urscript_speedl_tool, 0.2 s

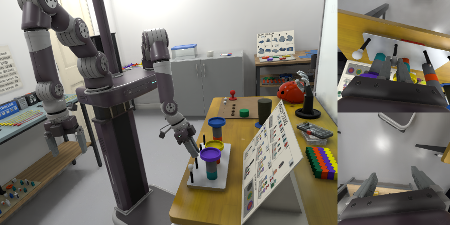R -406 382 713, 0 100 -1, 100 0 1, 94. L 42 529 839, 37 91 -16, 30 4 95, 20. Base. Camera 1364, -5 37 93, 99 13 0

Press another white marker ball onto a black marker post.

speedl(in_tool([0.000, 0.000, 0.000, 0.00, 0.00, 0.00]), a=5) # right
rq_move(0) # right
speedl(in_tool([-0.010, -0.004, -0.017, 0.00, 0.00, 0.00]), a=5) # left
rq_move(255) # left
set_base([0.000, 0.000, 0.00])
